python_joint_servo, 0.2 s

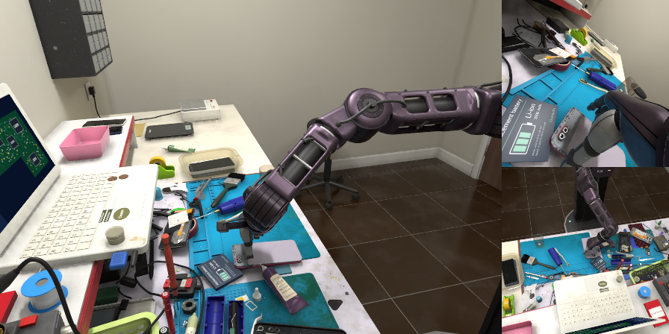R joints 96 9 -137 50 93 -81 133, 620 -200 798, 6 -2 -100, -2 -100 1, 59, tips 13 -9 104, 13 88 104, 5 37 62, -8 34 56, -17 33 50. Torso joints 565. Camera 718 367 1281, -18 -88 -44, -98 21 -3
arm.servo_j([1.671, 0.163, -2.389, 0.881, 1.624, -1.413, 2.320])
arm.gripper.move(0.059)
arm.move_thumb(0.013, -0.009, 0.104)
arm.move_index(0.013, 0.088, 0.104)
arm.move_middle(0.005, 0.037, 0.062)
arm.move_ring(-0.008, 0.034, 0.056)
arm.move_little(-0.017, 0.033, 0.050)
torso.move(0.565)

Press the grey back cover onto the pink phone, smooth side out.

arm.servo_j([1.642, 0.140, -2.405, 0.824, 1.643, -1.408, 2.317])
arm.move_index(0.013, 0.089, 0.104)
arm.move_ring(-0.009, 0.034, 0.056)
arm.move_little(-0.017, 0.032, 0.049)
